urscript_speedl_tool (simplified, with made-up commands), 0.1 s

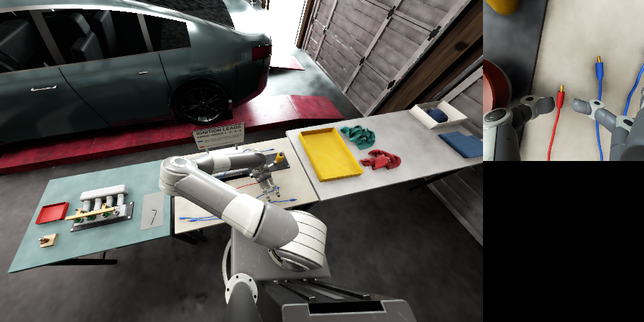R 145 925 443, 27 96 5, 37 -6 -93, 26, tips 0 -26 158, 30 125 157, 0 24 160, -30 125 157. Base. Camera 1684, 0 84 54, 100 0 0

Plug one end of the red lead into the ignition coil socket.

speedl(in_tool([-0.017, 0.002, 0.051, -0.01, 0.11, 0.03]), a=5)
rq_move(211)
set_thumb([0.000, 0.000, 0.000])
set_index([0.000, 0.000, 0.000])
set_middle([0.000, 0.000, 0.000])
set_ring([0.000, 0.000, 0.000])
set_base([0.000, 0.000, 0.00])
